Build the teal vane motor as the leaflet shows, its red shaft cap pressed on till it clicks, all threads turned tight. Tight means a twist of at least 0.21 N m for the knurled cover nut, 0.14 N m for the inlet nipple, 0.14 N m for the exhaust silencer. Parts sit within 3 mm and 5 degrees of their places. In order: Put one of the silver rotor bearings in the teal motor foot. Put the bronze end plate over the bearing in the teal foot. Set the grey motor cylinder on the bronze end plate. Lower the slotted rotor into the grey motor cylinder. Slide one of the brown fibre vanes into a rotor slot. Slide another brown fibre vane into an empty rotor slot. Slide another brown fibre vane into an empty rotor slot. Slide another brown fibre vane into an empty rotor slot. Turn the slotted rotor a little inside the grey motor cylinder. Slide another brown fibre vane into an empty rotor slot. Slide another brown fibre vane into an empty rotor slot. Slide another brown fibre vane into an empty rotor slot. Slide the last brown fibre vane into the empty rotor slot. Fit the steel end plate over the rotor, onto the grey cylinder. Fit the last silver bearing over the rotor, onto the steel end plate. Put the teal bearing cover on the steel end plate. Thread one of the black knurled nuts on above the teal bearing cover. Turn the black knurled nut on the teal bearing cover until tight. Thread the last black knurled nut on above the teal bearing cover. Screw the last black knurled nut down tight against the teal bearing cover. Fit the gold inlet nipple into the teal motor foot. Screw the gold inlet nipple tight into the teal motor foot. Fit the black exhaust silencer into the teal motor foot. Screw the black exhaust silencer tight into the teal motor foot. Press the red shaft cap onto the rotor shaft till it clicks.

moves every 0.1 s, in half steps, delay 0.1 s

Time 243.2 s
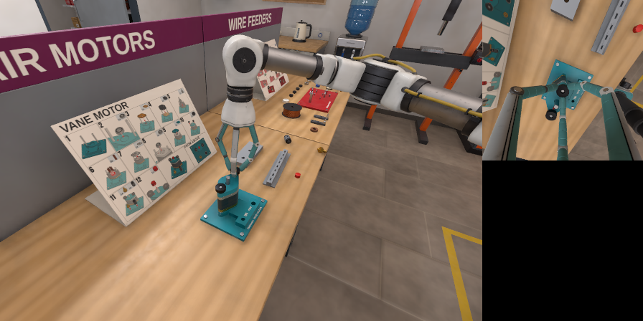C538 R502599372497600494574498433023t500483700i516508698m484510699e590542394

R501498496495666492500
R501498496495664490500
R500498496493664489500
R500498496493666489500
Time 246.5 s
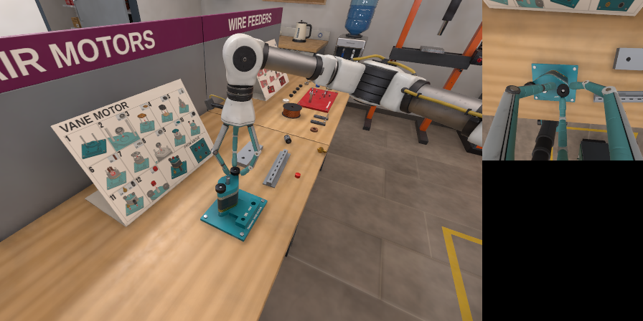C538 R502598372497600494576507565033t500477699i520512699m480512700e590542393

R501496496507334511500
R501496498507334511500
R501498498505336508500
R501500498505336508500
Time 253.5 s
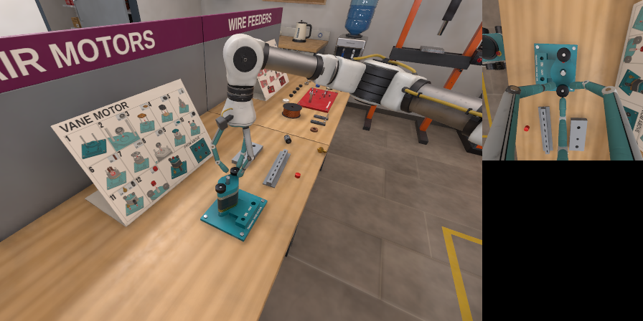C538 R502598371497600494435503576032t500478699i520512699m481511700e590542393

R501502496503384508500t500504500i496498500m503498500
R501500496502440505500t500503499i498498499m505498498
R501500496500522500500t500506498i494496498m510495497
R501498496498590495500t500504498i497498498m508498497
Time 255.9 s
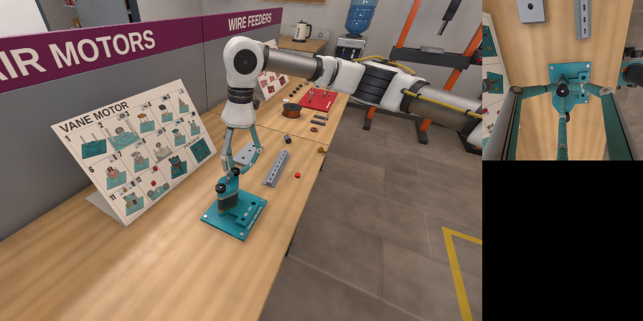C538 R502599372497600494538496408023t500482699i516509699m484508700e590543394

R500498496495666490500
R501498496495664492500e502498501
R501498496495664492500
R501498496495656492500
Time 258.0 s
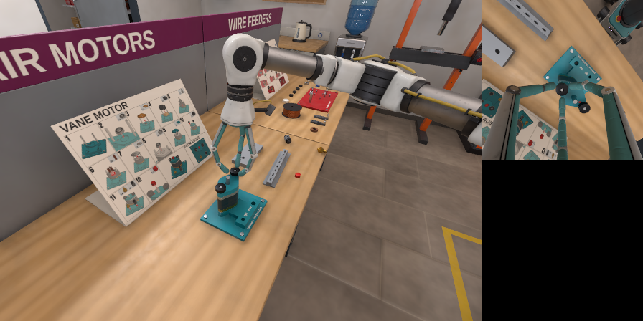C538 R502598371497600494485493401032t500477699i519511699m480511699e590542393

R501498496505344510500i501500500
R503496499507344511500
R503498499507346511500
R501498496507346509500m500501500
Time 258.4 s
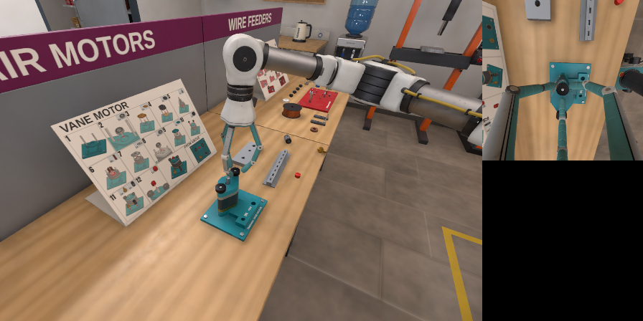C538 R502598371497600494564497423033t500476699i520511699m480511700e590542393

R501498496505346508500
R501498496505344508500
R501496498505344510500e499494502
R501496498505344510500
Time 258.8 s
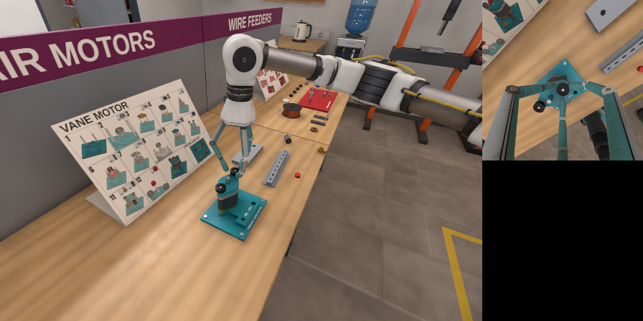C538 R502598371497600494600503496034t500476699i520511699m480512700e590543393

R501496498505344510500
R501496496505344510500
R501498496505346510500
R503498497505346510500
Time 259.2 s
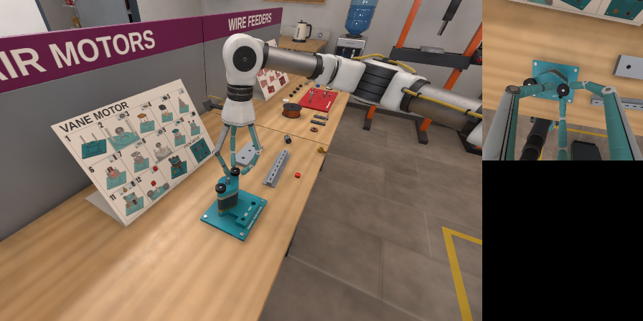C538 R502598371497600494569507572034t500476699i520511699m480512700e590542394

R501498498505346508500
R501498498505344508500
R501498496505344508500
R501498496505344510500
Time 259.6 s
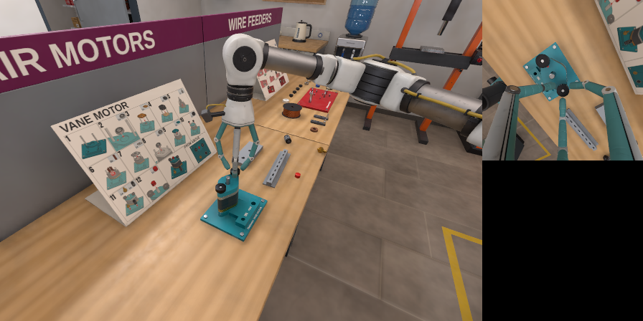C538 R502598371497600494492506599034t500476699i520511699m480512700e590542394

R501500496505344510500
R501502498505344510500t500502500i498499500m503498500
R501504498505344510500t500505500i496498500m505497500
R501506498505352508500e500498500
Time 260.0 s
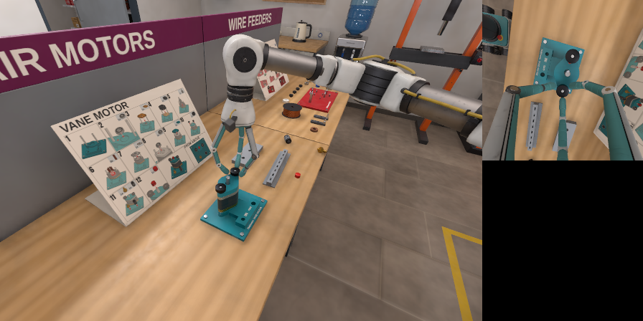C538 R502598371497600494427502568033t500477699i520511699m480511700e590542394

R501504498504392506500t500505500i496498500m501500500
R501500496503446503500t500502499i497498499m505498498
R501498496500522500500t500505498i493496498m509495497
R501498496498588495500t500504498i496497498m507496497
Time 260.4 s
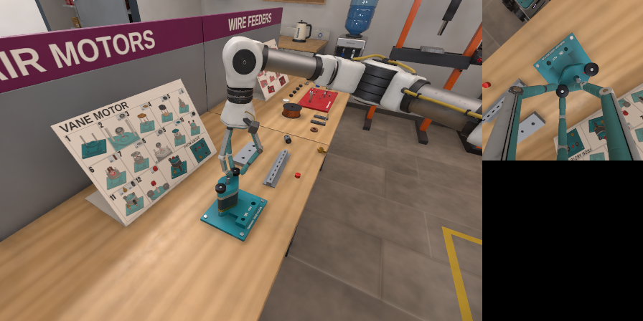C538 R502599371497600494401498510025t500481699i515509699m483509699e590542394

R501498496497632492500t500503499i498498499m505497498
R501498496495652492500i497499499
R501496496495658492500i496499499m504495499
R501496496495660492500
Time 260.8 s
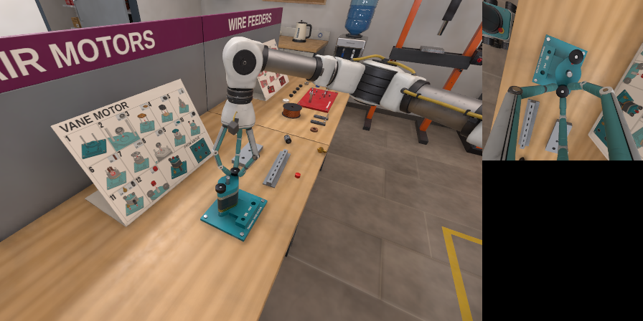C538 R502600372497600494428502569024t500482699i516509699m484510699e590542394

R501496496495660490500t500503499i495498498m505494498
R501496496495662490500t500504499i494498498m506493498
R501496496495662490500
R501496496495662492500
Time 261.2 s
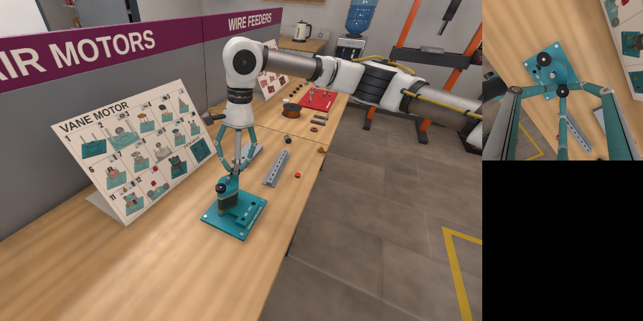C538 R502600372497600494506506600024t500482699i516509698m484510699e590543394

R501496496495662492500
R501496496495660492500e502498501
R501496496495660490500
R501496496495660490500
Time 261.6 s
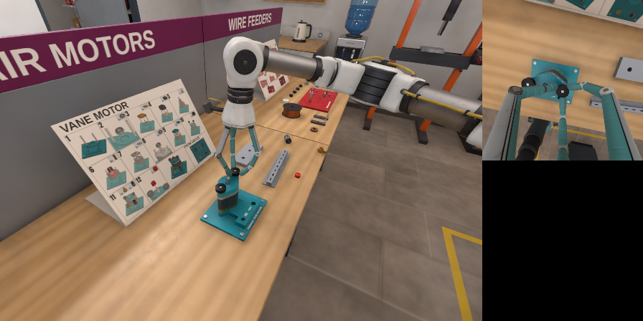C538 R502600372497600494580506559024t500482699i516509698m484509700e590543394

R501496496495662490500
R501496496495662490500m505493498
R501496496495662492500
R501498496495662492500i493500499
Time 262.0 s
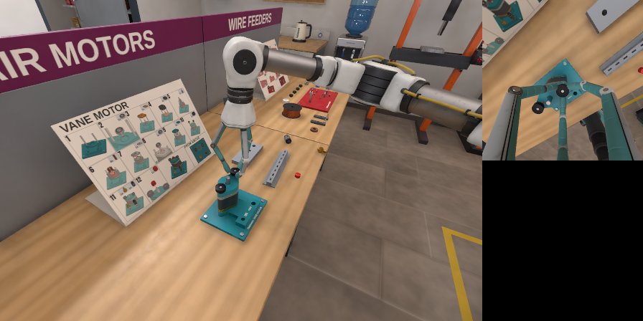C538 R502599372497600494597501476024t500482699i517508698m485509700e590543394

R501498496495662490500m504492498
R501498496495662490500i491502498m504492497
R501498496495662490500
R501498498495654490500e500498500
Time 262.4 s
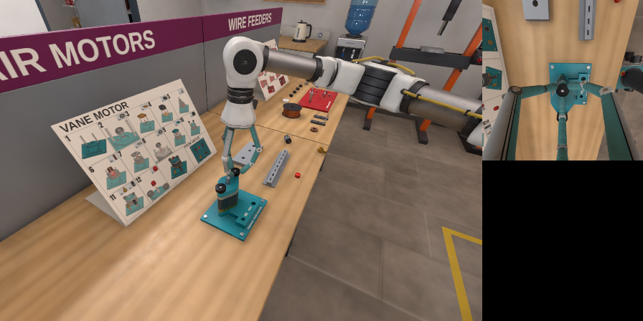C538 R502599371497600494544496410024t500481699i517508699m484508699e590543394

R503498497497614492500i491499498m504496499
Ri493497499
hold
R503496499500510500500i495496499m504494498
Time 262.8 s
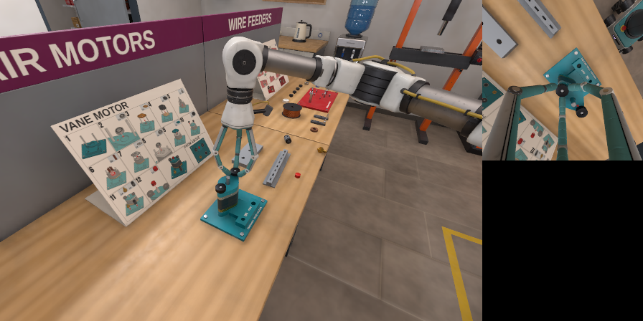C538 R502600371497600494487494401024t500481699i515510699m484508699e590543394

hold
R501498498
hold
Rt500504499i497497498m504496498
Rt500501500i499499500m501499500
Rt500499500i500501500m499500500
Rt500499500i501501500m499501500
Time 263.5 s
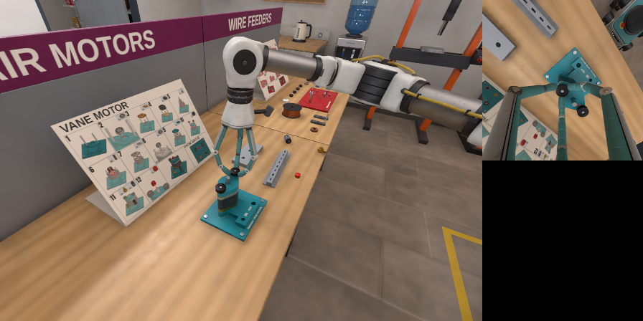C538 R502600371497600494485494401026t500480699i516510699m483508700e590543394

Rt500498500i501501500m498501500
Rt500497500i502501500m498501500
Rt500498500
Ri503501500m498502500
R501496496500496500500
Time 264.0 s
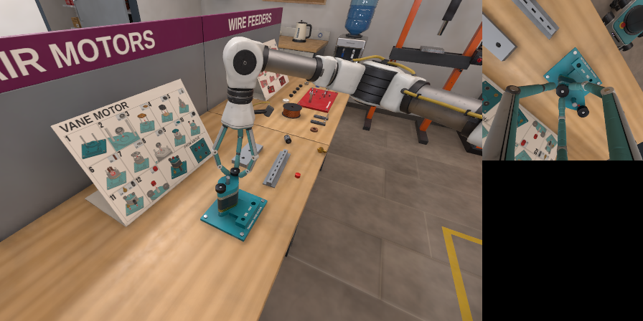C538 R502600372497600494484494401031t500477699i518511699m481509700e590543394

R500498496504480500500m499502500
R500500494507460498500m500501500
R500502494511444498500
R500502494510440495500t500502500i498498500m503499500
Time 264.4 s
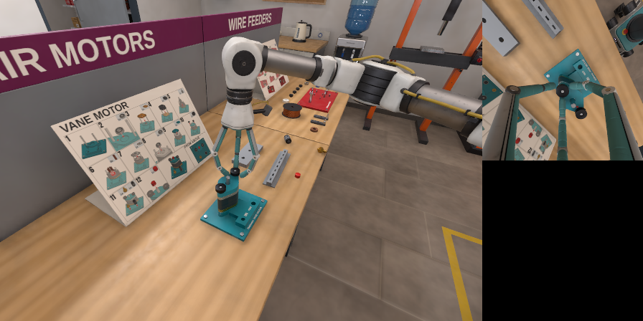C538 R502600371498600496496496400034t500477699i520512699m480511700e589542393

R500500494508454497500t500504500i496497500m505498500
Rt500504500m505497500
Rt500500501i499500500m501499500
Rt500506498i492495497m508495497
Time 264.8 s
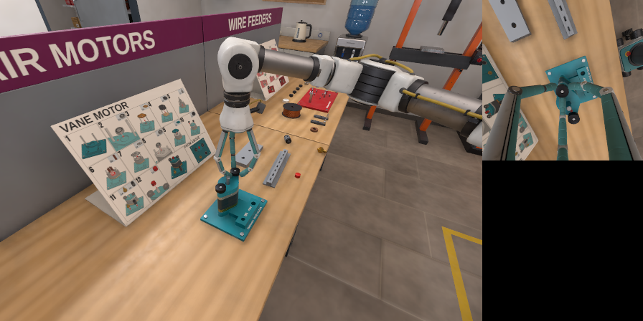C538 R502600371500600500520500402026t500480699i517510699m484509700e587542392

Rt500515495i482489493m519489492
Rt500520493i476486490m525486489
Rt500518493
Rt500517494i478487490m522487490
hold
R501496496502502501500t500518494i477486490m523486490
R501496498502518501500i476486489m525486489
R501496498502538501500
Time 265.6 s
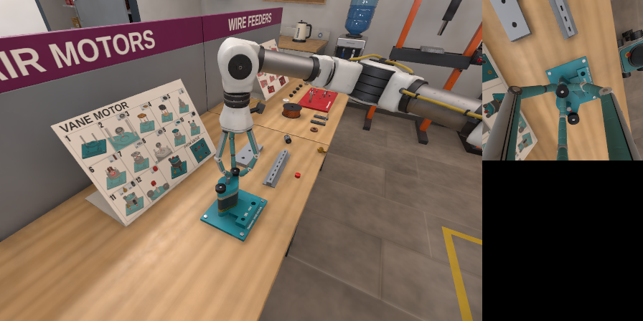C538 R502600371500600500520500402021t500482698i514509698m486508699e587542392

R501496498500554500500
R501496498500562500500
R501496498500562500500i473489489m522483489
R503496497500560500500i472491490m519481490
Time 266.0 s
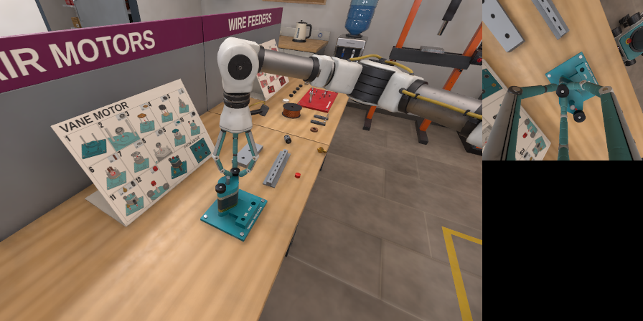C538 R502600371500600500497500400021t500482698i517506698m489511698e587542392

R503496497500556500500
R503496497500554500500i471493489m517480490
R503496497500552500500
R503496497500550500500i471494489m517479490
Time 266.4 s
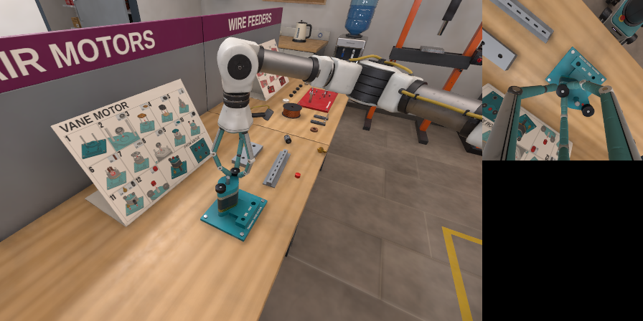C538 R501601372500600500467500406022t500482698i517506699m489511698e587542392

R501496496500546500500i470494489m517478490
R501496496500542500500i469495489m516478490
R501496496500538500500
R501498496500534500500i469496489m515476490
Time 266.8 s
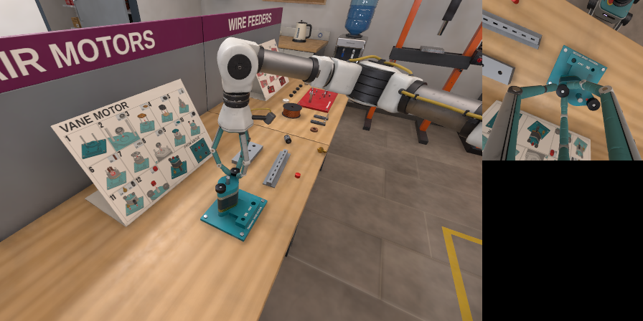C538 R501601372500600500444500417022t500482698i517506699m489511698e587542392

R501498496502524501500i468497489
R501498498502516501500t501518494i469499489m516474489
hold
Rt501518494i470499489m515472489
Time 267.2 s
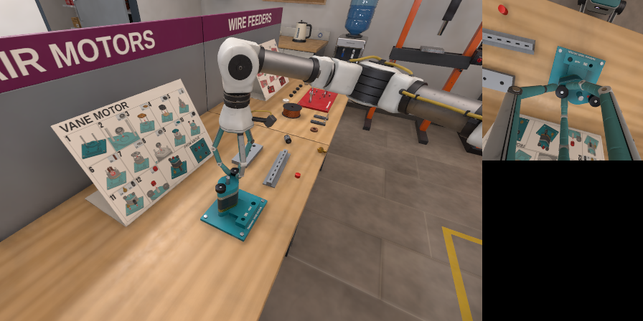C538 R502601371500600500433500426021t500482698i515506698m488512698e587542392

R500496500t501519494i476491490m516472489
hold
Rt501520493i475490489m516471488
R500498500500506500500
R502498501500512500500t501519494i476490490m515470489
R502496501500518500500
